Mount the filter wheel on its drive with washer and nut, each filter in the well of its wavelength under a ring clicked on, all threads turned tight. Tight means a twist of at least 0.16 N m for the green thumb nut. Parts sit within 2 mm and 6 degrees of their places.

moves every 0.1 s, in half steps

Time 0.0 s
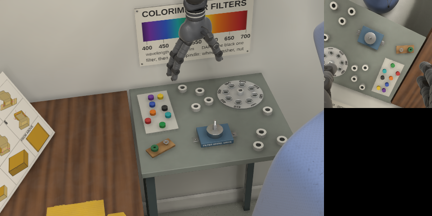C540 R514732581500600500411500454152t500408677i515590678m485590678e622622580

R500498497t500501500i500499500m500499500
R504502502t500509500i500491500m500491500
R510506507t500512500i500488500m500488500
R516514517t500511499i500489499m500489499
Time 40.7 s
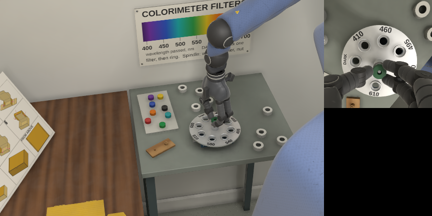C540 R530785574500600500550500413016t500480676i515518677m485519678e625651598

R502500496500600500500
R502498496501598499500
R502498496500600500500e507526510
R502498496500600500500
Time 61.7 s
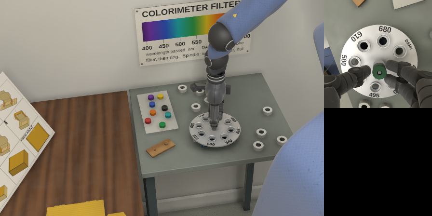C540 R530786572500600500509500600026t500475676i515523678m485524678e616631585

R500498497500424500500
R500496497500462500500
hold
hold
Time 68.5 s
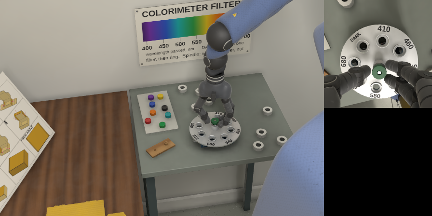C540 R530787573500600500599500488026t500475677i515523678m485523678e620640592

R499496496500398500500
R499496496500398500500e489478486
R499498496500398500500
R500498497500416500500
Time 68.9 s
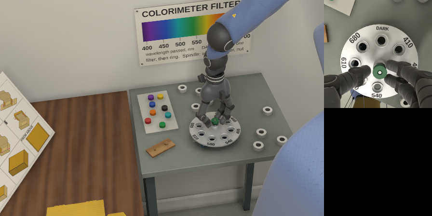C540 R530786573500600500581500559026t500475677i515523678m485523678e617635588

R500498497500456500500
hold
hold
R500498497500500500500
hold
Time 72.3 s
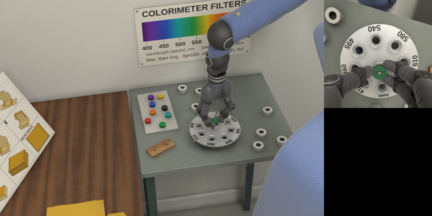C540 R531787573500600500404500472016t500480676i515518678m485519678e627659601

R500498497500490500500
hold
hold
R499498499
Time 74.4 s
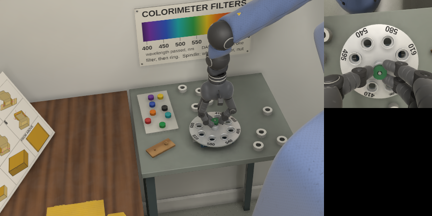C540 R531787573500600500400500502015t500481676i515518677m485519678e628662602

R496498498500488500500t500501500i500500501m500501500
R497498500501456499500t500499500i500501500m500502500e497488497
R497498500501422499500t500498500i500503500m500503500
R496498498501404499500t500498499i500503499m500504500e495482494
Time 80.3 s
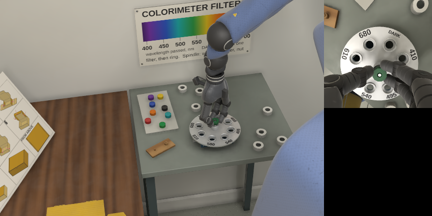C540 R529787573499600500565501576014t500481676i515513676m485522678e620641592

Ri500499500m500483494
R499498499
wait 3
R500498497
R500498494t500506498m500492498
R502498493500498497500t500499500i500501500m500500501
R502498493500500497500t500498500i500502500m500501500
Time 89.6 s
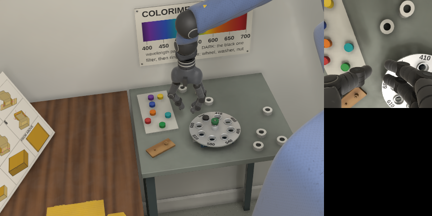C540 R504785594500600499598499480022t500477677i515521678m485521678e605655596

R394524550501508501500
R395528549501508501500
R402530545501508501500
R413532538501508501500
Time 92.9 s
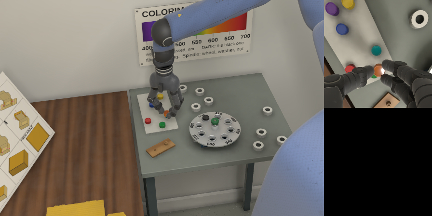C540 R489792594499600501594501465012t500481677i515516678m485516678e589664594

R588470407499510499500e572472515
R591476404499510499500e570480513
R588482407497510497500e565488513
R585488412497510497500e558492512
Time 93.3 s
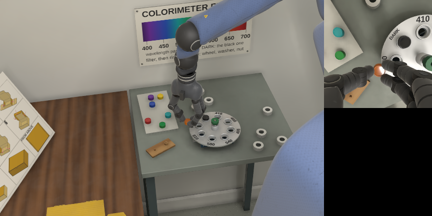C540 R508787575499600501591501458012t500481677i515516678m485516678e605658597

R569496427497508497500
R547510448499506499500
R525516471
hold
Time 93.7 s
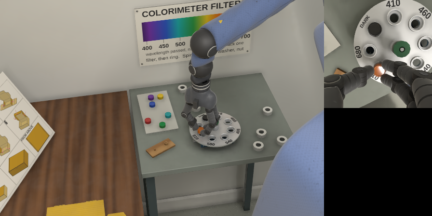C540 R517789566499600501589501455012t500481677i515516678m485516678e611658599

hold
R499498496499500499500
hold
hold
R500500497
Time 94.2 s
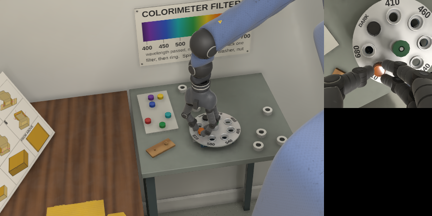C540 R517789566500600500589500455012t500481677i515516678m485516678e611659599

hold
R500502497
R500502497
R500502497
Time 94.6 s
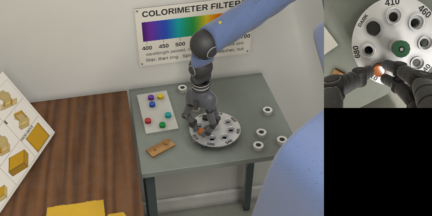C540 R517790566500600500589500455012t500481677i515516678m485516678e611659599

R500500497
hold
hold
Rt500506498i500495498m500495498
R500498497500498500500t500502499i500498499m500498499
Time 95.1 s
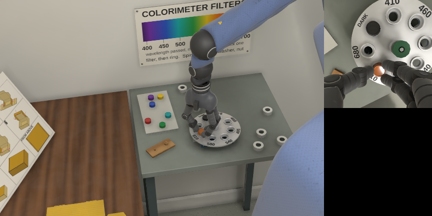C540 R517790566500600500589500455013t500481677i515516678m485516678e611660599

Rt500499500i500501500m500501500
R499500499500500500500t500498500i500502500m500502500
Rt500497500i500504500m500504500
R499496496t500497500i500504500m500504500
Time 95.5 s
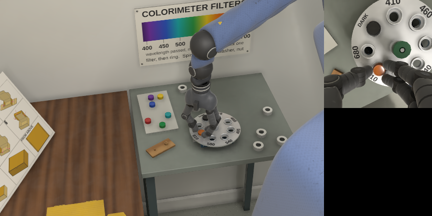C540 R517790566500600500590500456019t500478677i515519678m485519678e611660599

R499482496
R496470498
R483470511500502500500
R462480524
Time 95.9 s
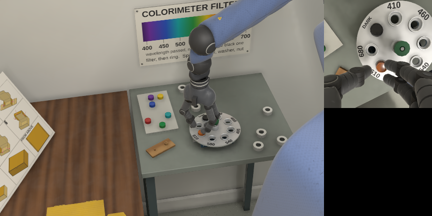C540 R515786568500600499589500455022t500477677i515521678m485521678e611658598

R435496542501502499500e452502490
R416510557e435514490
R406522564501504501500e430524489
R407528565501504501500
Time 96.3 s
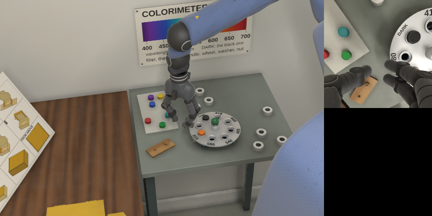C540 R498789580501600499588499453022t500477677i515521678m485521678e599659596

R413530560
R422532554501502501500
R442530541
R464524523
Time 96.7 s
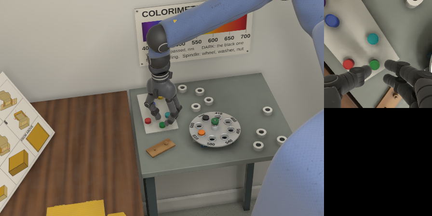C540 R484795590501600499588499452022t500476677i515521678m485521678e585666593

R483512508
hold
hold
hold
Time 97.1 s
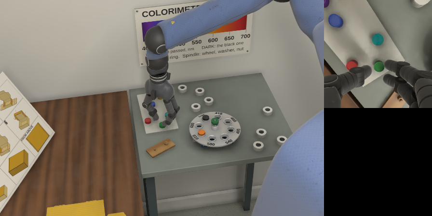C540 R482797591500600500588500452022t500476677i515521678m485521678e584668593

R499510499
R499522499
R500526497
R500520497
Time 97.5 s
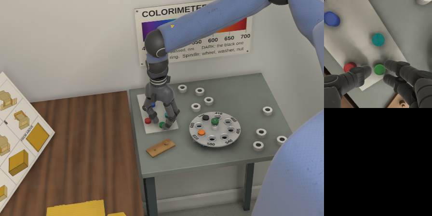C540 R482801591500600500588500452022t500476677i515521678m485521678e583670594

R500512497
hold
hold
Rt500506500i500495500m500494500
hold
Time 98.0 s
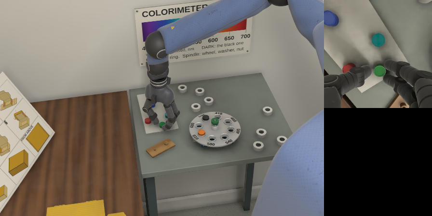C540 R482802591500600500588500452021t500477677i515521678m485520678e583672594

Rt500506500i500495500m500494500
Rt500502499i500495500m500498500
Rt500504498i500499499m500498499
Rt500507497i500498498m500496498
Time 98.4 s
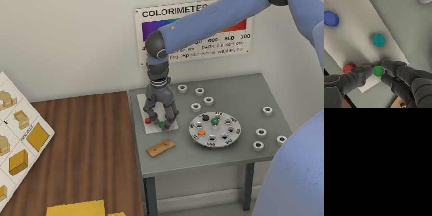C540 R482802591500600500588500452015t500479677i515516678m485516679e583671594

Rt500510497i500496498m500494498
Rt500510497i500495499m500493498
R500492494i500495499
R500480494
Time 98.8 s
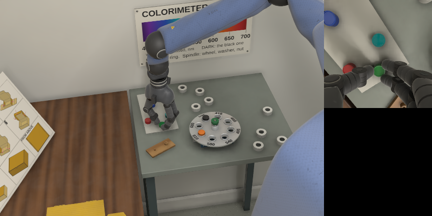C540 R482802591500600500588500452013t500481677i515516678m485516678e583671594

R509470492m500493497
R527468482
R552466470500502500500e545472510
R575460457
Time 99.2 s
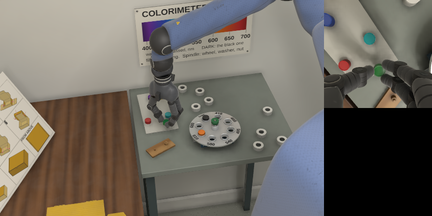C540 R488796588500600500588500452012t500482677i515516678m485516678e589666595

R586454449500502500500
R594452445
R594450445499502499500
R594450442e578464504
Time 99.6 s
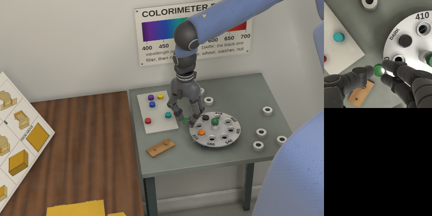C540 R507786577499600501587501451012t500482677i515516678m485516678e606659598

R597458442
R599472442500502497500
R597496445
R584522452497502497500
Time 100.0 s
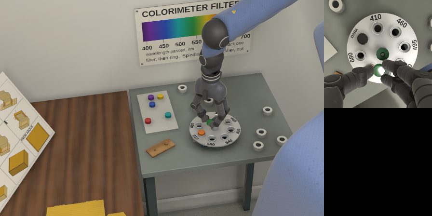C540 R527781566499600501586502450012t500482677i515516678m485516678e623654599

R562540461497502497500e534524512
R538542476
R517528486
R504512493
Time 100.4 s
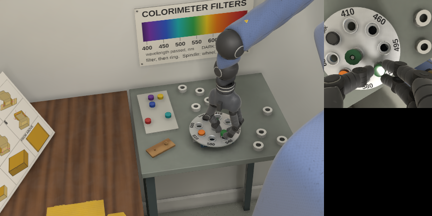C540 R537789561500600500586500449012t500482677i515516678m485516678e627658601

hold
hold
hold
R501498499
R501500499
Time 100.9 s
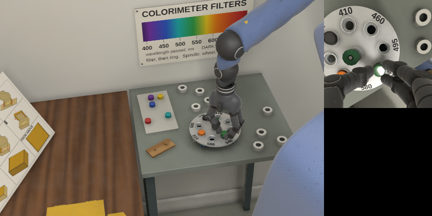C540 R537789561500600500586500449012t500482677i515516678m485516678e627659601

hold
R499502496
R499502496
R500502497t500507497i500494497
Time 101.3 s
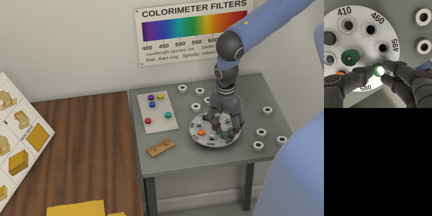C540 R537790561500600500586500449012t500482677i515516678m485516678e627659601

hold
hold
hold
Rt500506498i500496499m500495498
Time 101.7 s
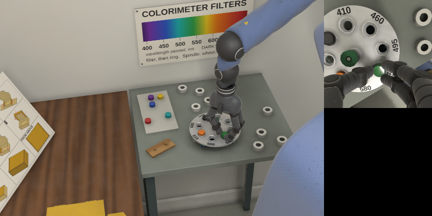C540 R537790561500600500586500449012t500481677i515516677m485516678e627659601

R497498497500498500500t500502500i500499500m500498500
Rt500499500i500501500m500501500
R500498497500500500500t500498500i500502500m500502500
R500500497t500497500i500503500m500504500
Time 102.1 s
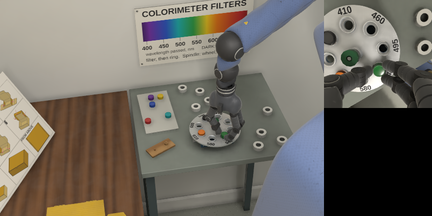C540 R537790561500600500586500449016t500479677i515517677m485518678e627659601

R500498497i500503500
R500484497m500503500
R497468500i500502501
R487452507500502500500
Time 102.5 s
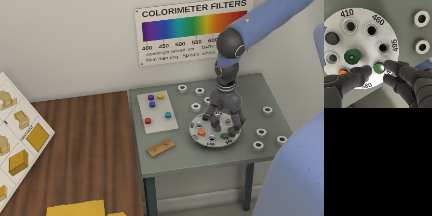C540 R537786561500600500586500449021t500477677i515520678m485521678e628658601

R474446519500504500500t500500499m500501500
R446458548500506500500i500501500e482476490
R418478574500508500500
R405500586500510500500
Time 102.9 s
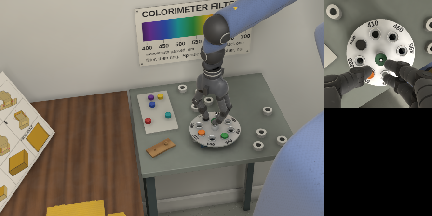C540 R524779573500600499584500445022t500477676i515521678m485522678e624653599

R404514590501512499500
R407522590503512500500e428528499
R407528588501510501500e422530496
R405530589503510503500
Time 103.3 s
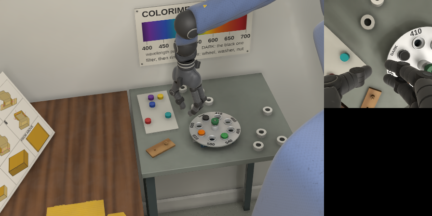C540 R505785592501600499579498439022t500477676i515522678m485522678e608658598

R404530588503510503500
R405532589504510502500
R404530590504510502500
R407530585504510502500e400546476
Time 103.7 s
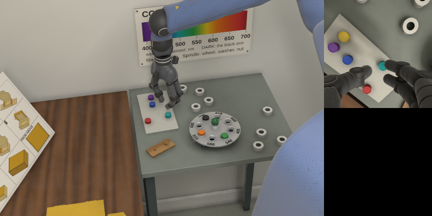C540 R485791611501600499574499433022t500477676i515522678m485522678e589667595

R416528577504510502500e405544472
R436524557504508502500
R458520540
R481510518503502503500
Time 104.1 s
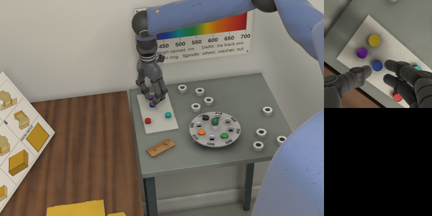C540 R473797622501600499571499430022t500477676i515522678m485522678e573674590

hold
R500498497
hold
R499502499
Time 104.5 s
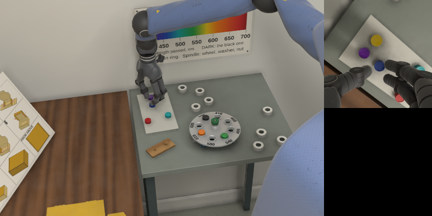C540 R473797622500600500571500430022t500477676i515522678m485522678e573675590

R500512497
R503522497
R503526497
R501522499
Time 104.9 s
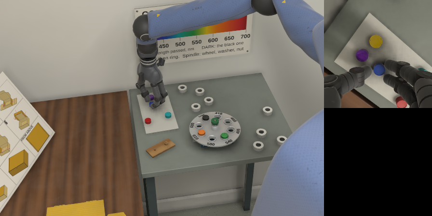C540 R473801622500600500571500430022t500477676i515522678m485522678e573677591

hold
hold
R497500497
hold
hold
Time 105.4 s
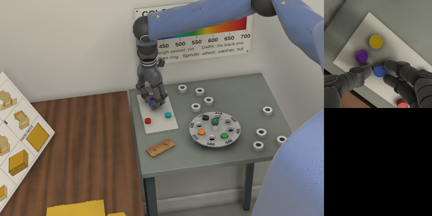C540 R473802623500600500571500430022t500477676i515522678m485522678e573678591

R500500497t500504500i500495500m500495500
hold
Rt500504500i500495500m500495500
Rt500504500i500494500m500494500
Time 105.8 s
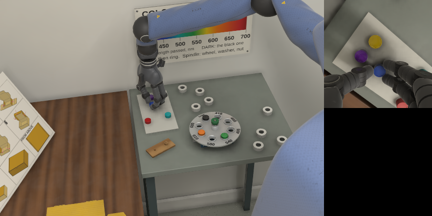C540 R473802622500600500571500430016t500481677i515518678m485519679e573678591

Rt500499500i500494500m500499500
Rt500502499i500498499m500497499
Rt500505498i500497498m500495498
Rt500509497i500495497m500494497
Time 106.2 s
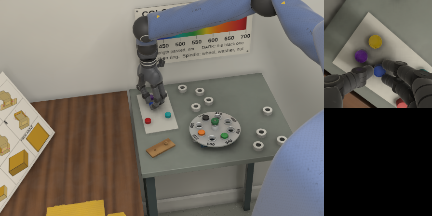C540 R473802622500600500571500430014t500481676i515517678m485518678e573678591

R499492499500500500500i500494498
R500480497m500493498
R510470490500502500500
R532470478500506500500m500494498
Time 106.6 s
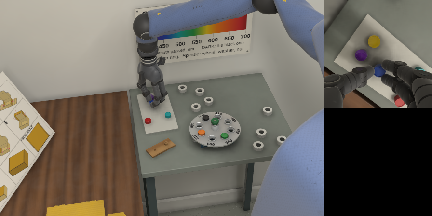C540 R474799622500600500570500429013t500482676i515516678m485517678e574676591

R556474464500510500500
R579474450500514500500
R594470442500518500500e594472530
R600468437499520499500
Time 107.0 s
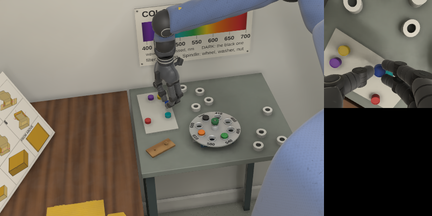C540 R491793612499600501562501422013t500482676i515516678m485517678e592670597

R601470432499520499500
R603472434499520499500
R604472435499518499500
R604472435497518497500e596484511
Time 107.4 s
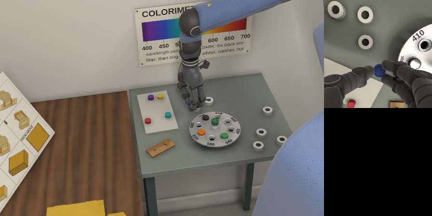C540 R513788599499600501551502414013t500482676i515516678m485517678e614666602

R605472434497520497500e595482507
R603472434497520497500e592486504
R598482435497518497500e582474497
R591502442499518499500e568468491
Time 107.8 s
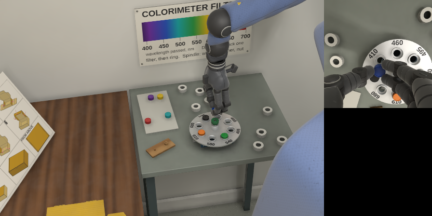C540 R534783586499600501539501408013t500482676i515516678m485517678e633661602

R569518454499514499500e548488496
R543530470497508497500e530514505
R522526485497504497500e511520506
R506514495
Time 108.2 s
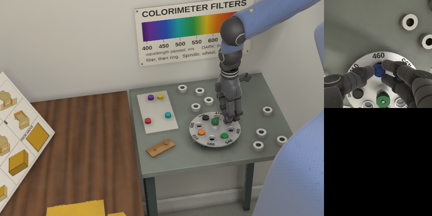C540 R543789581500600500533500406013t500482676i515516678m485517678e640661602

hold
R499496496
hold
hold
R500500497
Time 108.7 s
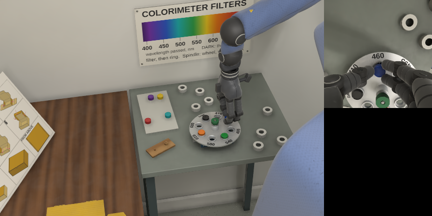C540 R543789581500600500533500406013t500482676i515516678m485517678e640661602

R501502499
R501502499
R500502497
R499502496
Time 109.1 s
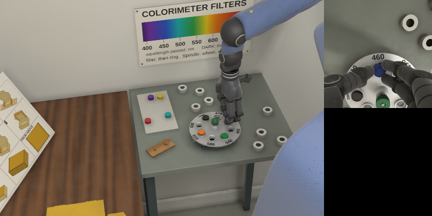C540 R543790581500600500533500406013t500482676i515516678m485517678e640661602

R497502497
hold
hold
hold
Rt500504498i500498499m500497499
